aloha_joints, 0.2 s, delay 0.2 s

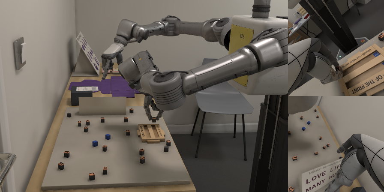R joints 57 75 -54 122 74 -55 23, 616 -250 207, 0 0 -100, 76 65 0, 71, tips 9 -10 133, 16 107 136, 6 47 80, -11 43 71. L joints 68 20 -66 98 107 -98 -88, 446 -51 71, 0 0 -100, 100 0 0, 3, tips 16 -37 135, 17 -65 135, 7 -47 74, -11 -45 66. Torso joints 718. Base. Camera 646 1222 577, -11 -95 -31, -99 11 3
[1.180, 0.341, -1.154, 1.715, 1.870, -1.704, -1.541, 0.03, 0.016, -0.037, 0.135, 0.017, -0.065, 0.135, 0.007, -0.047, 0.074, -0.011, -0.045, 0.066, 0.988, 1.306, -0.950, 2.132, 1.297, -0.955, 0.394, 0.69, 0.009, -0.010, 0.133, 0.016, 0.107, 0.136, 0.006, 0.047, 0.080, -0.011, 0.043, 0.071, 0.718, 0.000, 0.000, 0.000]

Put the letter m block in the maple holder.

[1.166, 0.340, -1.159, 1.696, 1.853, -1.691, -1.543, 0.00, 0.016, -0.041, 0.133, 0.017, -0.060, 0.134, 0.007, -0.047, 0.074, -0.011, -0.045, 0.066, 0.988, 1.306, -0.950, 2.132, 1.297, -0.955, 0.394, 0.69, 0.009, -0.010, 0.133, 0.016, 0.112, 0.134, 0.007, 0.047, 0.081, -0.011, 0.043, 0.071, 0.718, 0.000, 0.000, 0.000]
